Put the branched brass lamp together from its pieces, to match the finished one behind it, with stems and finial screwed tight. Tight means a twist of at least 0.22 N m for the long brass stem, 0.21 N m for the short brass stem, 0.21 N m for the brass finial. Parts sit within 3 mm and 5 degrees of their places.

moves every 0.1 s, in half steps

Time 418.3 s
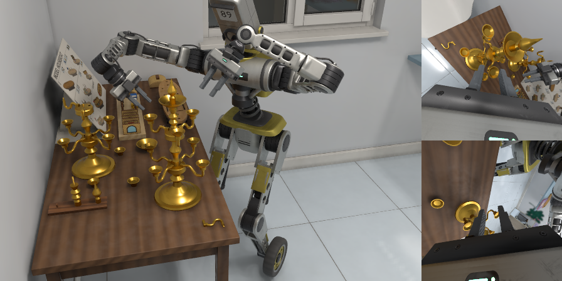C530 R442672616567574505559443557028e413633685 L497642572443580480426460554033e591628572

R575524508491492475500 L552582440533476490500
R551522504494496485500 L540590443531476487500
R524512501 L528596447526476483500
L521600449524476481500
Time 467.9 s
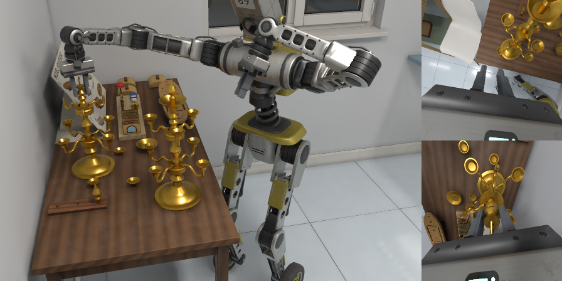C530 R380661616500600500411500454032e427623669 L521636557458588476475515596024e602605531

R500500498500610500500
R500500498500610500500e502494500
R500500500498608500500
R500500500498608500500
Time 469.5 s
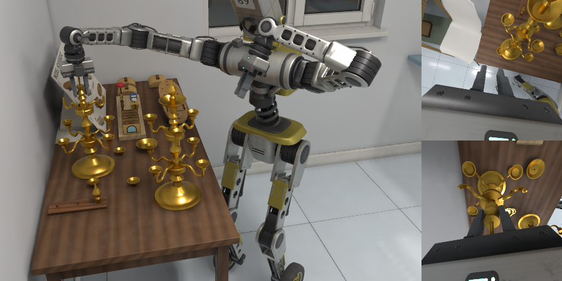C530 R380661616500600501588500547032e427622668 L521636557458588476475515596024e602605531

R500500498498608500500e502494504
R500500498498608500500
R500500500498602500500
R500500500500564502500
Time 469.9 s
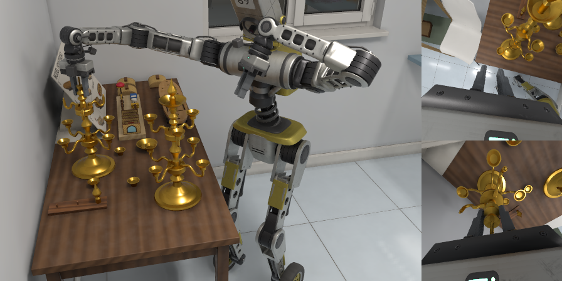C530 R380661616500600500596500471032e428621669 L521636557458588476475515596024e602605531

R500500500500524502500
hold
hold
R500500500500456502510
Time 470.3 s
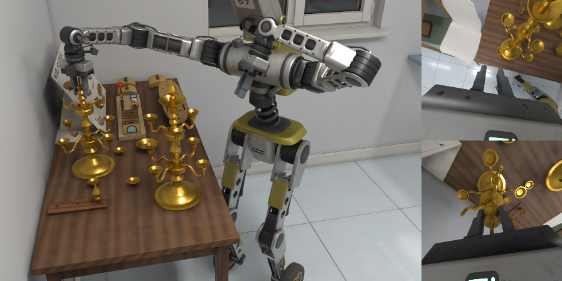C530 R380661616500600500593500464032e428621669 L521636557458588476475515596024e602605531

R500500500500410502500
R500500500500392502500
R500500500500392500500
R500500500500392500500
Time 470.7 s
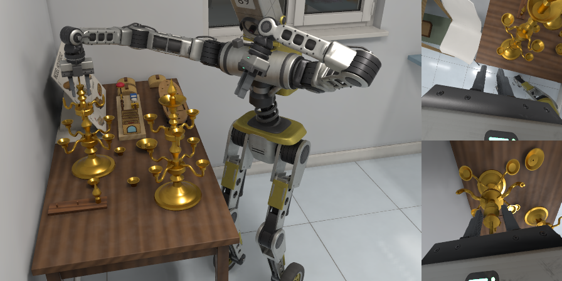C530 R381661616500600500591500541042e427622669 L521636557458588476475515596024e602605531

R500500498500392502500
R500500500500392502500e500494500
R500500500500392500500
R500500500500390500500
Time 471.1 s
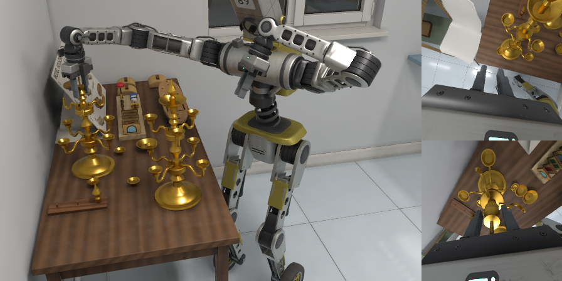C530 R381661616500600499534500594042e428622669 L521636557458588476475515596024e602605531

R500500500500390500500
R500500500500392500500
R500500500500392502500
R500500500500392502500
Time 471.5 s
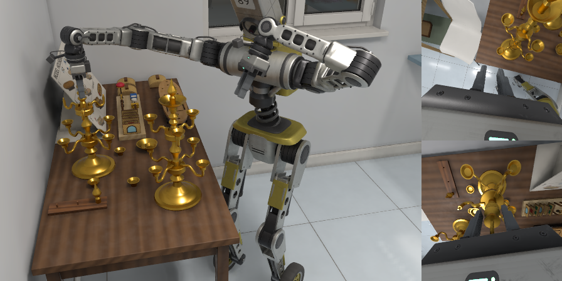C530 R381661616500600500455500589042e427623669 L521636557458588476475515596024e602605531

R500500500500392500500
R500500500500392500500
R500500500500392500500e500492498
R500500500500392500500
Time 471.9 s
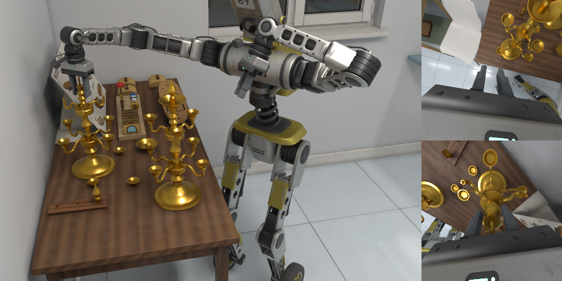C530 R381661616500600500405500530042e427623669 L521636557458588476475515596024e602605531

R500500500500392500500
R500500500500390500500
R498500500500390500500
R500500500500392502500
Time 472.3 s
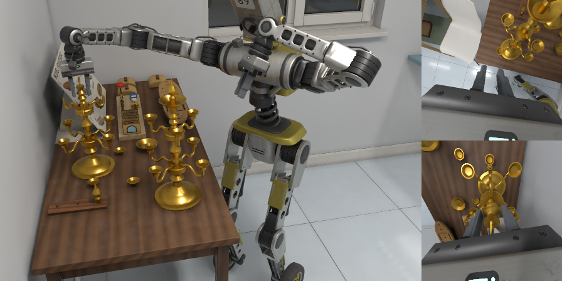C530 R380661616500600500412500452042e427623669 L521636557458588476475515596024e602605531

R500500500500392502500
R500500500500392500500
R500500500500392500500
R500500500500392500500
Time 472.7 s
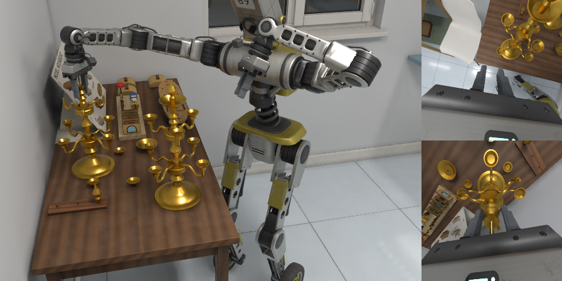C530 R381661616500600499474499403042e427623669 L521636557458588476475515596024e602605531

R500500500502392500500e502496500
R500500500502392500500
R500500500500398500500
R500500500500436500500
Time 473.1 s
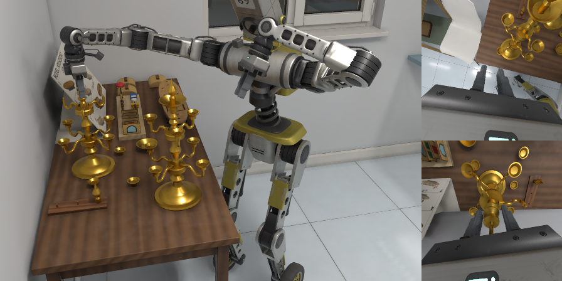C530 R380661616500600500546500411042e427623669 L521636557458588476475515596024e602605531

R500500500500476500500
hold
hold
R500500500500546500460
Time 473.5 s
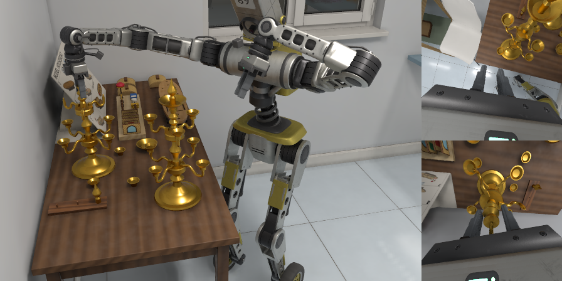C530 R380661616500600500547500412039e427623669 L521636557458588476475515596024e602605531

R500500500500590500460
R502500500500608500468
R500500500500608500500e502494502
R500500500500608500500
